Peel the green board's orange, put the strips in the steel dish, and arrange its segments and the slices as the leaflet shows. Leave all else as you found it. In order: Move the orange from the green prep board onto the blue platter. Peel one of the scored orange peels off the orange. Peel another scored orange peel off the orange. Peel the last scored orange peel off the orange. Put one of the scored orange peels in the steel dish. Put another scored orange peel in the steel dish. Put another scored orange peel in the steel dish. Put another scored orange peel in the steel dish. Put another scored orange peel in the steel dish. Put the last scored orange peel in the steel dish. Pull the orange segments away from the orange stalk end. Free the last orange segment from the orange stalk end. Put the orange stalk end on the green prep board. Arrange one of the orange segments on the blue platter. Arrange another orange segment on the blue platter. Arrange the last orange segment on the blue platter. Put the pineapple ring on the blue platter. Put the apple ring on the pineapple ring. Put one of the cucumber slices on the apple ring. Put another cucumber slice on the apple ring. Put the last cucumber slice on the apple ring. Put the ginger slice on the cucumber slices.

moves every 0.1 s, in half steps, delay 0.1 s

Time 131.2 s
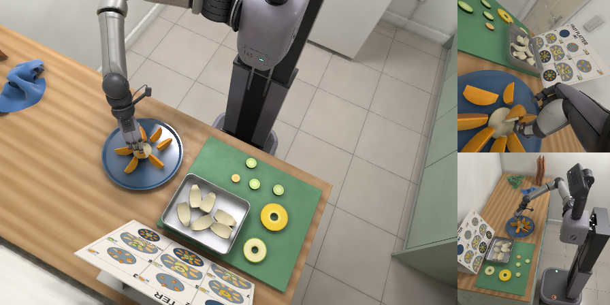C564 R451729361500600501529501404030t512510604i513569606m505537563r492533556e439659450

hold
hold
hold
hold
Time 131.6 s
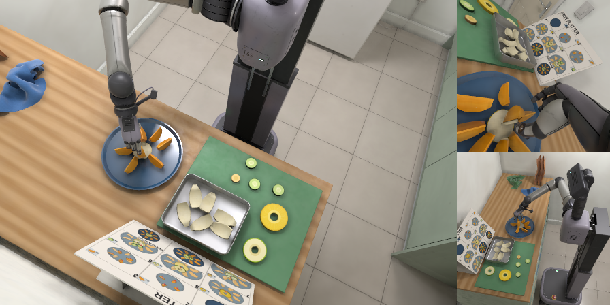C564 R451729360500600500518500402032t512509605i513570605m505537563r492533556e439658451

hold
R502504499
R503508501
R503514501
R503514501
R503516501
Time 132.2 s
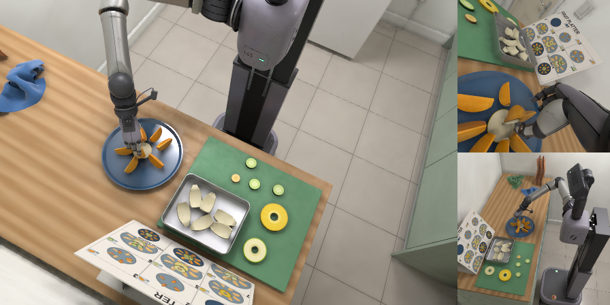C564 R451730360500600500518500402032t512509605i513570605m505537563r492533556e439658451

R503516501
R502516499
R502514499
R500514500
